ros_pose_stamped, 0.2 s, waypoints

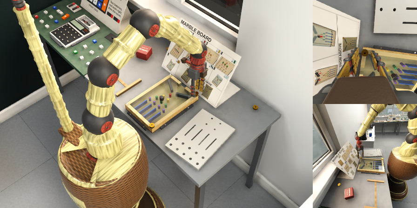R 592 -37 77, 0 0 -100, -99 -11 0, 41. Camera -386 -840 1499, 42 48 -77, 71 -70 -5
pose: {position: {x: 0.5916, y: -0.0369, z: 0.0767}, orientation: {x: 0.746, y: -0.666, z: 0.001, w: 0.001}}
gripper: {position: 0.0412}

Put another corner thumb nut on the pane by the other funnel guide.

pose: {position: {x: 0.5904, y: -0.0509, z: 0.0913}, orientation: {x: 0.766, y: -0.643, z: 0.001, w: 0.001}}
